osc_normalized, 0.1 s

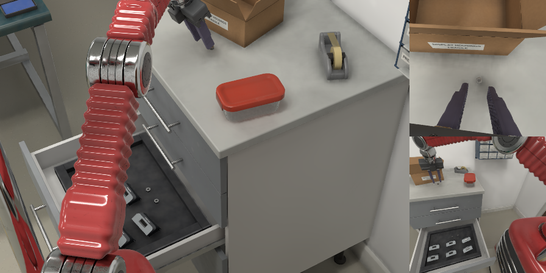R 502 669 468, 35 12 -93, 31 -95 -1, 36. Camera 25 -637 1506, 24 66 -71, 93 -37 -3

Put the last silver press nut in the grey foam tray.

[0.033, 0.014, -0.031, -0.010, 0.002, 0.015, 0.43]
